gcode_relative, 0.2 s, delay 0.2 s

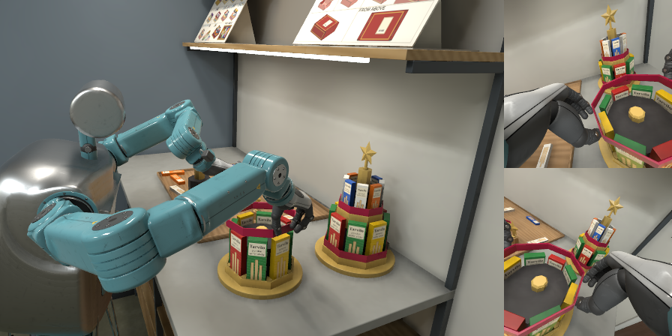R 589 -251 172, -5 29 -96, 96 28 4, 31, tips 13 25 124, 20 70 126, 4 71 125. L 512 -78 161, 22 -32 -92, -86 -51 -2, 31, tips 15 -24 124, 21 -71 125, 4 -71 125. Base. Camera 326 -961 568, 23 92 -32, 97 -23 3

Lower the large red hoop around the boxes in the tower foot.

T1 G91 G1 X-0.7 Y-1.0 Z-4.6 A0.1 B0.3 C-0.1 S31.5
T2 G91 G1 X0.9 Y-0.5 Z-4.7 A0.1 B0.1 C-0.4 S32.3
